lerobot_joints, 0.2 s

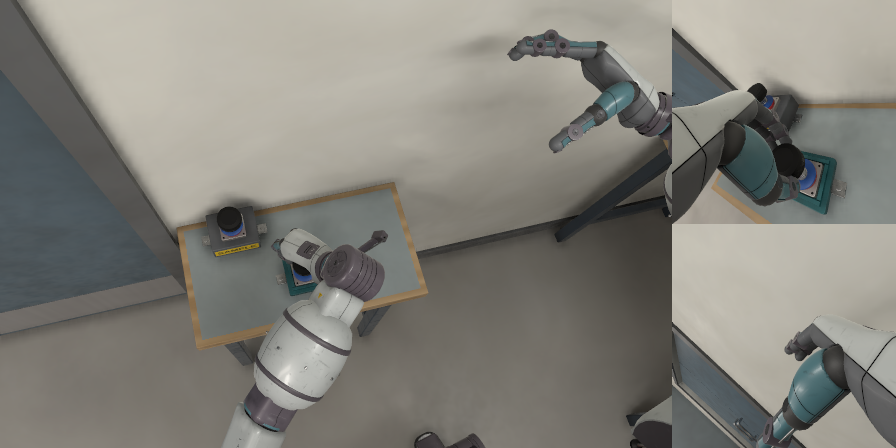R joints 30 51 10 128 -90 42 -113, 569 -240 610, 16 99 -5, 96 -15 23, 119, tips 21 -14 152, 30 130 154, 6 130 155. L joints 48 30 -52 114 11 -105 77, 635 101 101, 0 1 -100, -89 -46 0, 44, tips 21 -24 153, 34 -89 155, 9 -89 154. Torso joints 552. Camera 341 266 1284, 27 -21 -94, -48 -88 6
{"right_j1.pos": 30.3, "right_j2.pos": 51.4, "right_j3.pos": 10.3, "right_j4.pos": 127.6, "right_j5.pos": -90.0, "right_j6.pos": 41.6, "right_j7.pos": -113.0, "right_grip.pos": 100, "right_thumb_x.pos": 21.3, "right_thumb_y.pos": -13.6, "right_thumb_z.pos": 151.9, "right_index_x.pos": 29.9, "right_index_y.pos": 129.6, "right_index_z.pos": 153.6, "right_middle_x.pos": 5.8, "right_middle_y.pos": 130.2, "right_middle_z.pos": 154.5, "left_j1.pos": 48.2, "left_j2.pos": 29.9, "left_j3.pos": -52.4, "left_j4.pos": 114.0, "left_j5.pos": 11.2, "left_j6.pos": -105.0, "left_j7.pos": 77.1, "left_grip.pos": 37, "left_thumb_x.pos": 21.4, "left_thumb_y.pos": -24.3, "left_thumb_z.pos": 153.2, "left_index_x.pos": 34.0, "left_index_y.pos": -88.7, "left_index_z.pos": 154.6, "left_middle_x.pos": 8.8, "left_middle_y.pos": -88.5, "left_middle_z.pos": 154.1, "t1.pos": 552.1}

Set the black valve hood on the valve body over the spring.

{"right_j1.pos": 30.3, "right_j2.pos": 51.4, "right_j3.pos": 10.3, "right_j4.pos": 127.6, "right_j5.pos": -90.0, "right_j6.pos": 41.6, "right_j7.pos": -113.0, "right_grip.pos": 100, "right_thumb_x.pos": 21.2, "right_thumb_y.pos": -13.5, "right_thumb_z.pos": 151.9, "right_index_x.pos": 30.0, "right_index_y.pos": 129.5, "right_index_z.pos": 153.6, "right_middle_x.pos": 5.7, "right_middle_y.pos": 130.2, "right_middle_z.pos": 154.5, "left_j1.pos": 47.8, "left_j2.pos": 29.9, "left_j3.pos": -52.5, "left_j4.pos": 113.9, "left_j5.pos": 10.9, "left_j6.pos": -104.7, "left_j7.pos": 77.3, "left_grip.pos": 25, "left_thumb_x.pos": 22.5, "left_thumb_y.pos": -41.1, "left_thumb_z.pos": 150.2, "left_index_x.pos": 32.7, "left_index_y.pos": -79.1, "left_index_z.pos": 152.8, "left_middle_x.pos": 8.6, "left_middle_y.pos": -81.1, "left_middle_z.pos": 152.1, "t1.pos": 552.0}
